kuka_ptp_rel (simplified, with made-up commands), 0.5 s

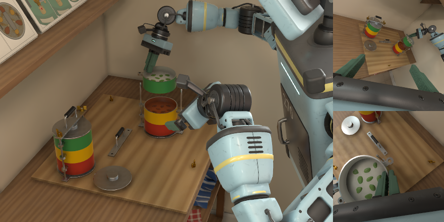R joints 49 78 -33 78 -79 73 -50, 467 -569 225, 35 31 -88, 66 -75 -1, 5. L joints 77 44 -39 132 84 -71 -139, 391 71 438, 33 -77 -55, -71 -59 38, 110. Torso joints 496. Base. Camera 505 1104 1074, -5 -85 -53, -100 6 0

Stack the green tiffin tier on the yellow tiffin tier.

R: PTP_REL {A1 -1.67, A2 0.56, A3 -0.68, A4 7.10, A5 -0.84, A6 -2.73, A7 6.13}
R: GRIP(0.4)
